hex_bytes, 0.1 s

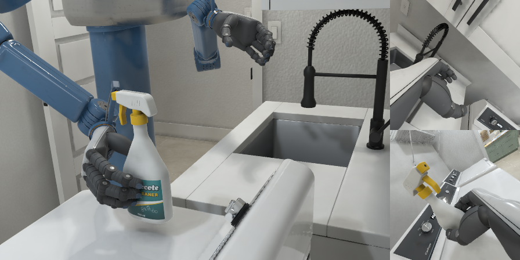R -125 378 813, 80 33 -50, -53 0 -85, 50, tips 21 29 176, 30 100 178, 6 101 178, -18 101 173, -39 97 155. L 146 183 1271, 0 35 -94, -98 -20 -8, 91, tips 21 -10 177, 30 -122 178, 6 -123 178, -17 -123 173, -39 -126 155. Camera 537, -2 32 95, 100 5 0

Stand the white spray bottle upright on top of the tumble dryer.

7AC85F8147D780580CBE480080080080080080080080080080080080080080080080080080080080080054F800800800800800800800800800800800800800800800
